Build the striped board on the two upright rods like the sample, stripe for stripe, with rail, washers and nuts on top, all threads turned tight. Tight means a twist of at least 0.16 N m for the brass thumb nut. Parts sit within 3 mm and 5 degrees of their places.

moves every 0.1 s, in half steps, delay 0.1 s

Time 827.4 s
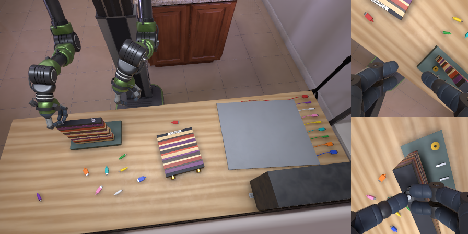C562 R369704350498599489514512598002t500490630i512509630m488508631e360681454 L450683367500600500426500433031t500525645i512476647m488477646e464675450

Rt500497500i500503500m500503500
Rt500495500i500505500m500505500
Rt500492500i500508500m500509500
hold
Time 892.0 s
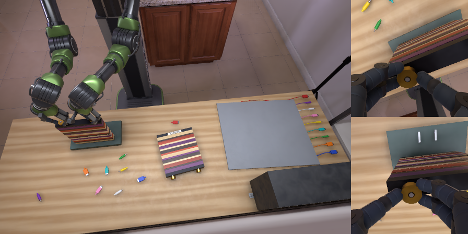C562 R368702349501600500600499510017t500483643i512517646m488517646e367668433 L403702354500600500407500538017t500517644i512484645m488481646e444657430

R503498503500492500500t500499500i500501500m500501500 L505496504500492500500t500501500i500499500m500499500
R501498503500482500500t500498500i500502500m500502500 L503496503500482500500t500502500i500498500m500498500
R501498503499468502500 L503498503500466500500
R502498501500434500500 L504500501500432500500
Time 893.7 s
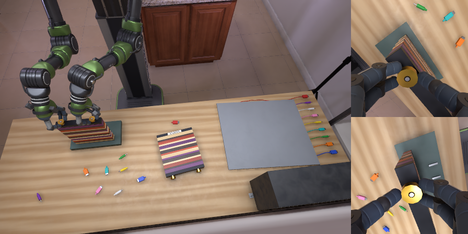C562 R369702349501600500511500599022t500481643i512521646m488520646e360678447 L404702353500600500445500417022t500519644i512481645m488479646e444670446

R501498503500516500500t500522490i500480492m500480492 L501498503500516500500t500477490i500519493m500520493
R501498503500528500500 L501498503500530500500
R501498504502554501500t500522490 L501498504500554500500t500478490i500519493m500519493
R501498504502586501500m500481493 L501498504500586500500
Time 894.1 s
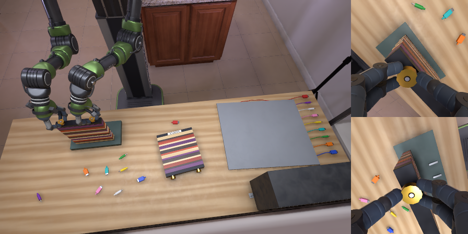C562 R369702349501600500519500598018t500483643i512518645m488518645e360678447 L403702353500600500438500422017t500517643i512483645m488481646e444670445

R501498504501614503500 L501498504500614500500
R501498503499628502500t500516494i500487496m500485495 L503498503501628503500
R501498503499632502500 L503498503501632503500
R501498503499632502500t500519492i500485495m500483494 L503498503501632503500
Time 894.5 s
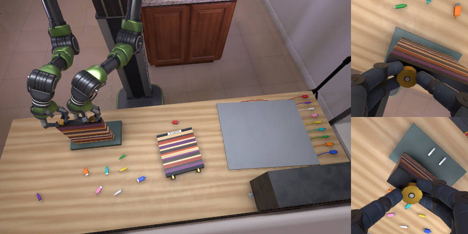C562 R368702349501600501570499571018t500483643i512518645m488518646e364675442 L403702353501600500405501470017t500517643i512483645m488482646e445666439

R501498503501610503500t500522490i500482493m500481493 L503498503501608503500
R501498503501568503500 L503496503501568503500
Rt500521490
hold
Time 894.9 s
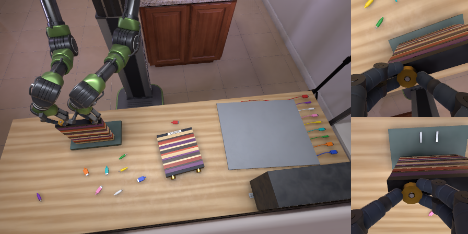C562 R368702349501600500599499513018t500483643i512518646m488518646e367669433 L403702353500600500406500534017t500517643i512483645m488482646e444657430

Rt500519492i500484494m500483493
Rt500514495i500489496m500487495
L503498503
Rt500513495m500488496 Lt500479490i500517493m500517493
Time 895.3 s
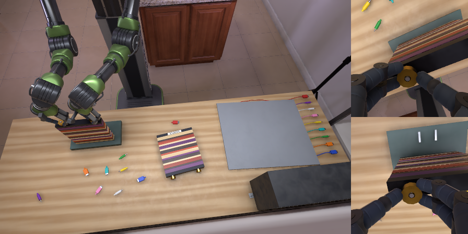C562 R368702349500600500600499510018t500483643i512518646m488518646e367668433 L403702354500600500407500538017t500517643i512483645m488482646e444657430

R503498503500498500500t500507497i500495498m500494498 L503498503500498500500t500490496i500508497m500508497
R503498503500496500500t500500499i500500501m500501500 L503498503500494500500t500501500i500500501m500500501
R503498503500488500500t500499500i500501500m500502500 L503498503500486500500t500502500i500498500m500498500
R501498503500476500500i500501500m500501500 L503498503500474500500
R502500501498446499500 L503498503500446500500
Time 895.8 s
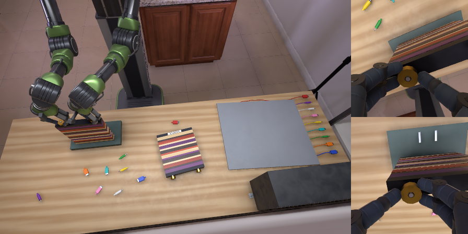C562 R368702349501600500599499514022t500480643i512519646m488519646e367669434 L403702354500600500406500533022t500520644i512482646m488480646e445658431

R502500501498412499500 L502500501500412500500
R501500503498384499500 L502498501500384500500
R501496503497370501500 L501498503498370499500
R501496503497366501500 L501498503498366499500t500498499
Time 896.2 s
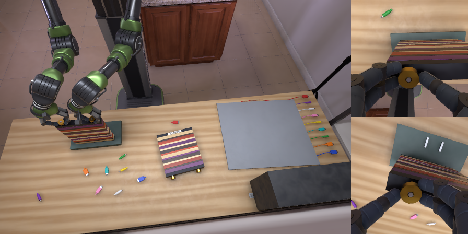C562 R369703349501600501584499554023t500480644i512520646m488520646e365673439 L404702353500600501400500491023t500521644i512481646m488480646e446663436

R501496503497364501500t500502499 L501498503498364499500t500497499
R502498501497392501500 L500498500497392501500
R502498501496436501500 L500496500497436501500
R502498501498474499500t500502499
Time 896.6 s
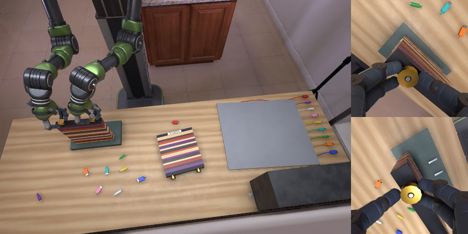C562 R369702349500600501522499597023t500480643i512520646m488520646e361677446 L404702353500600501435501424022t500520643i512481646m488479646e444669444

R501498503
hold
Lm500502500
Li500501500
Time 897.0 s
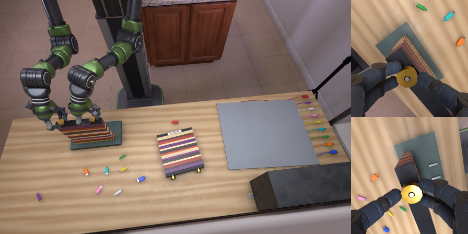C562 R369702349500600500511500599022t500481643i512520646m488520646e360678447 L404702353500600500444500417022t500519643i512481646m488479646e444670445

Rt500498501i500501500m500501500 Lt500502502i500498501m500500501
R501498503500502500500t500502501i500495499m500495499 L501498504500502500500t500494499i500506499m500507498
R501498503500506500500t500509498i500490497m500490497 L501500503500506500500t500484494i500514495m500515495
R501498503500516500500t500515494i500486495m500486495 L501500503500516500500t500477489i500520492m500520492
R499498502500530500500 L501498503500530500500m500518493
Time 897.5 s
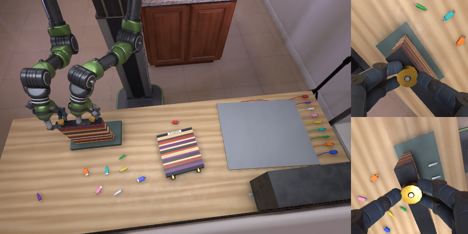C562 R369702349501600500513500599019t500482644i512518646m488518646e360678447 L404702353500600500442500418018t500517643i512483645m488481646e444670445

R499498502500558500500t500516493i500486495m500486495 L501498504500558500500t500478490i500519493m500519493
R501498504500590500500t500515494m500485495 L501498504500590500500i500518493
R501498504499616502500t500516494i500485495 L501498504499616502500
R501498503499628502500m500484495 L501498504499628502500
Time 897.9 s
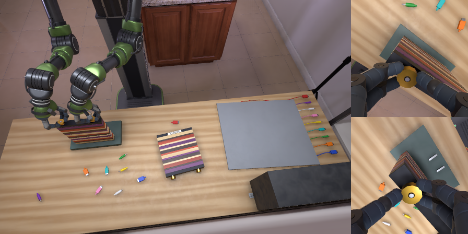C562 R369702349501600501549499587018t500483643i512517645m488518646e362677445 L403702353501600501416501445017t500517643i512484645m488482646e445668443

R501498503499632502500t500519492i500483494m500483494 L503498503501632503500
R501498503499632502500t500521491m500482493 L503498503501632503500
R501498503501606503500t500522490i500482493m500481492 L503498503501606503500
R501498503501562503500 L503498505501564503500
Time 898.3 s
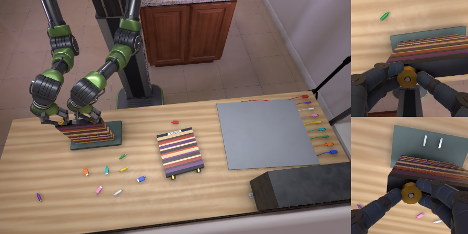C562 R368702349501600500596499528017t500483643i512517646m488517646e366671437 L403702353501600500402501519017t500517643i512484645m488482646e445661434

hold
R501498503500506500500
hold
L503498503
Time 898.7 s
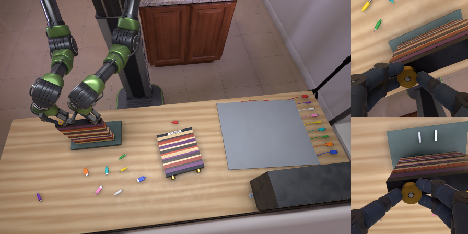C562 R368702349500600500600500510017t500483643i512517646m488517646e367668433 L403702354500600500407500538017t500517643i512484645m488482646e444657430

Rt500515493i500487495m500487495 L504498501500498500500t500484494i500512496m500513496
R501498503500498500500t500505499i500496499m500496499 L503498503500496500500t500495498i500504499m500504499
R501498503500492500500t500499500i500501500m500501500 L503498503500490500500t500501500i500499500m500499500
R501498503500482500500t500498500i500502500m500502500 L503498503500480500500t500501500i500498500m500498500
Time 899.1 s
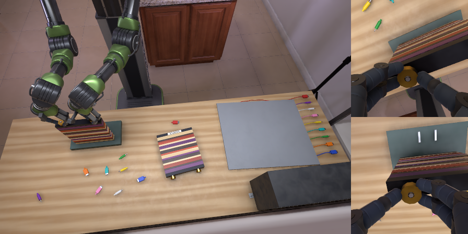C562 R368702349501600500599499511020t500482644i512518646m488518646e367669433 L403702354500600500407500536020t500519644i512483646m488481646e444657430

R502498501500464500500 L503498503500464500500
R502498501500428500500 L501500503500430500500
R501498503498396499500 L502500501500396500500
R501498503498374499500t500501500i500499500 L501498503500374500500t500499499
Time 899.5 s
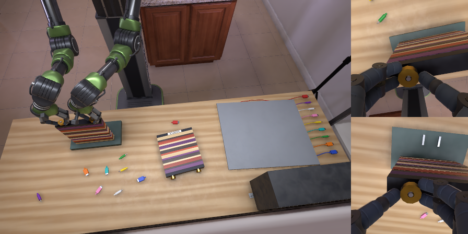C562 R369702349501600501593499538023t500480644i512520646m488519646e366670435 L403702353500600501400500509022t500520644i512482646m488480646e445660433

R501498503497368501500 L501498503498366499500
R501498503497364501500 L501498503498364499500t500498499
R501498503496374501500 L502498501497374501500
R502498501496414499500t500502499 L500498500497414501500
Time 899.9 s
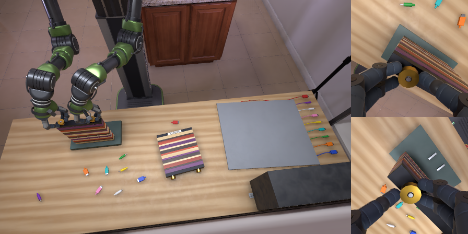C562 R369702349500600501538499592023t500480644i512519646m488520646e362676444 L404702353501600501424501436023t500520644i512482646m488480646e445668442

Li500501500
R502498501498486499500
Rm500499500 L501498503t500498499i500501499
Lm500501499
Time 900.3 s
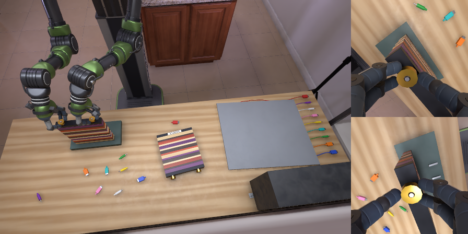C562 R369702349501600500511500599023t500481643i512520646m488520646e360678447 L404702353500600500444500417022t500519643i512481646m488479646e444670445

Rt500498501i500501500m500501501 Lt500502501i500499500m500499500
R499498502500504500500t500506499i500492498m500493498 L501498504500502500500t500495499i500506498m500507498
R501498503500506500500t500515495i500485495m500485495 L501498504500506500500t500485495i500514496m500515496
R501498503500516500500t500522490i500479492m500480492 L501498503500516500500t500481492i500517494m500517494
R501498503500530500500 L501498503500530500500t500486494i500512496m500512496
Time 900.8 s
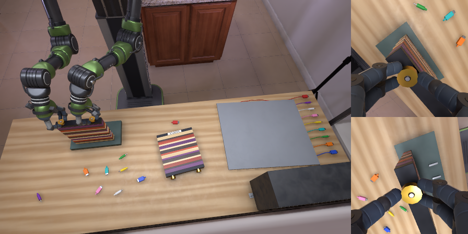C562 R369702349501600500512500599020t500482643i512518646m488519646e360678447 L404702353500600500443500418019t500518643i512483645m488481645e444670445

R501498503502558501500t500522490i500480493m500481493 L501498503500558500500i500512496m500512496
R501498504502590501500 L501498504500590500500t500486495
R501498504500616500500 L501498504499614502500i500513496
R501498503499628502500i500482492m500481492 L501498503501628503500
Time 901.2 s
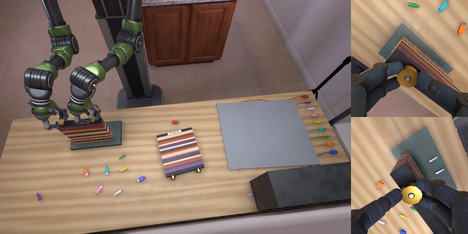C562 R369702349501600501541499591017t500483643i512517646m488518646e362677445 L403702353501600500421501438018t500518643i512483645m488482645e445668443

R501498503499632502500 L501498503501632503500t500483493i500515495m500514495
R501498503501632503500 L501498503501632503500t500480492i500516494m500515495
R501498503499606502500 L501498503499604504500t500479491i500517493m500516494
R501498503501564503500 L501498503499562502500t500478490i500518493m500517494
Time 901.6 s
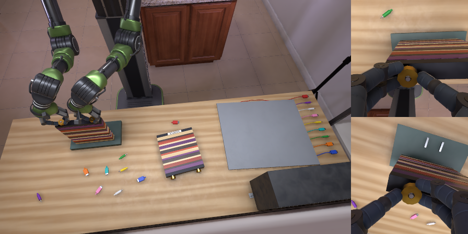C562 R368703349501600500593499537017t500483643i512516646m488518646e366671437 L403702353501600500401501511018t500518643i512484645m488482645e445661434

L503498505499526502500
hold
Rt500516494i500487495m500485495
Ri500486495
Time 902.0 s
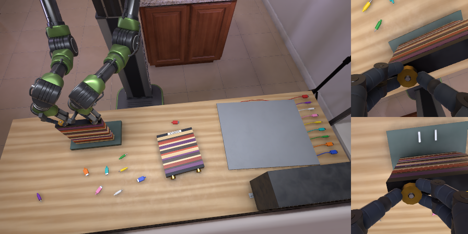C562 R368703349501600500599499510017t500483643i512517646m488518646e367668433 L403702354500600500407500537017t500517643i512484645m488482646e444657430

Rt500520491i500483493m500482493
R502498501t500515494i500488495m500487495 Lt500485494i500513495m500512496
R502498501500498500500t500504499i500496499m500496499 L502498501500496500500t500495499i500504499m500504499
R502498501500492500500t500499500i500501500m500501500 L501498503500492500500t500501500i500499500m500499500
R501498503498482499500t500498500i500502500m500502500 L501498503500482500500t500501500i500498500m500498500
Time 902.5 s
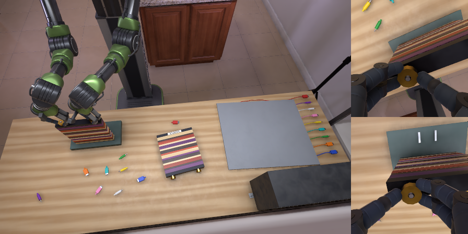C562 R368702349501600501599499511019t500482644i512518646m488518646e367668433 L403702353500600500407500536019t500518644i512483646m488482646e444657430

R501498503498464499500 L501500503500464500500i500499500m500499500
R501500503500430500500 L501500503500428500500
R501500503500396500500i500499500 L502498501500396500500
R501498503497374501500t500501500 L501498503500374500500t500499499
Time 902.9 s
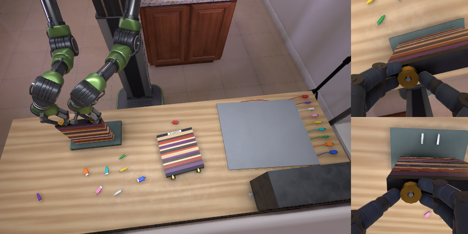C562 R369702349501600500595499530023t500480644i512520646m488520646e366671436 L403702353500600500401500517023t500520644i512482646m488480646e445660433

R501498503497366501500 L501496503500368500500
R501496503497364501500 L501498503498364499500t500498499
R502498501498376499500t500502499 L502498501497374501500
R500498500496414499500 L500498500497414501500
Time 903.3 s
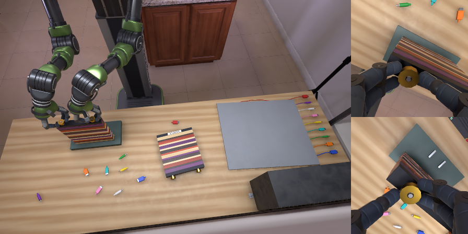C562 R369703349500600501547499588023t500480644i512519646m488520646e362676444 L404702353501600501417501444023t500520643i512482646m488480646e445668442

L500498500497456501500
R502498501
Lm500502499
Ri500499499m500499500 Li500501499
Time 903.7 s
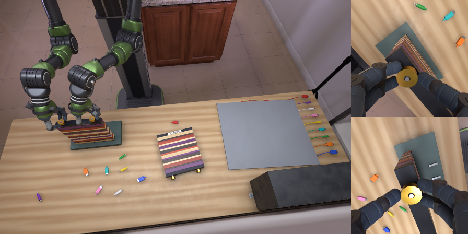C562 R369702349501600500511500599022t500481643i512519646m488520646e360678447 L404702353500600500445500417022t500519643i512481646m488479646e444670445

R501498503500500500500
Li500502499m500502499
Rt500495502i500501500m500501500 L501498503500502500500t500500501m500503500
R501498503500504500500t500505499i500493498m500493498 L501498503500504500500t500490497i500510497m500510497
R501498503500510500500t500514496i500487496m500487496 L501498503500510500500t500480492i500518494m500518494
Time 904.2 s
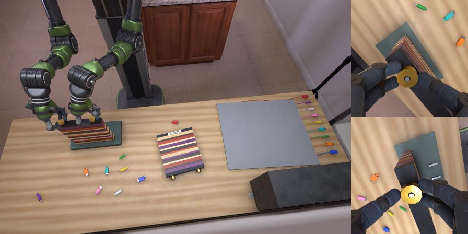C562 R369702349501600500511500599024t500479644i512520646m488520646e360678447 L404702353500600500444500417022t500519644i512481646m488480646e444670446

R501498503500524500500t500519492i500484494m500484494 L501498503500524500500t500478490i500519493m500519493
R499498502500542500500i500484494m500484494 L499498504500542500500t500478490i500519493m500519493
R499498502500574500500t500518492i500483494m500483494 L501498504500574500500
R499498504502604501500i500482494m500482494 L501498504500604500500i500518493m500519493
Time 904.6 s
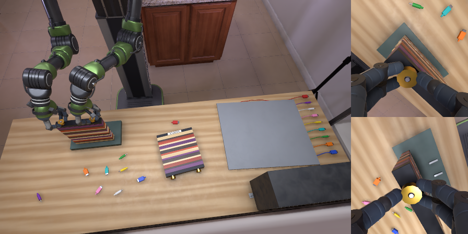C562 R369703349501600500528499596018t500483643i512517645m488518646e360677446 L404703353501600500431501428017t500517643i512484645m488482646e444669445

R501498504499624502500t500518492m500482493 L501498504499624502500
R501498503499632502500t500521491i500480492m500480492 L501498503501630503500
R501498503499632502500 L501498503501632503500
R501498503501622503500m500481492 L503498505501622503500
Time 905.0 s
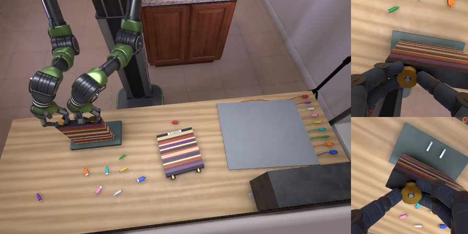C562 R369703349501600500584499554017t500483643i512517646m488517646e364674441 L403703353501600500400501491017t500517643i512484645m488482646e445664438

R499498502501584503500 L503496505501584503500
R499496502501544503500 L503496505501544503500
hold
hold
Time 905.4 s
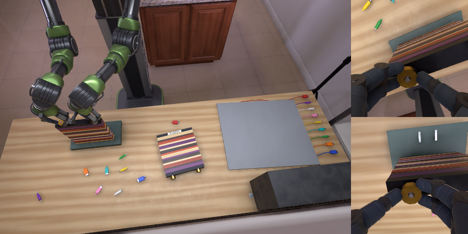C562 R368703349500600500599500510017t500483643i512517646m488517646e367669433 L403703353500600500407500537017t500517643i512484645m488482646e444657430

R501498504
R501498503 L503498503
hold
Rt500515494i500486495m500487495 L503498503500498500500t500484493i500512495m500513495
R501498503500496500500t500504499i500496499m500496499 L503498503500496500500t500495498i500504499m500504499
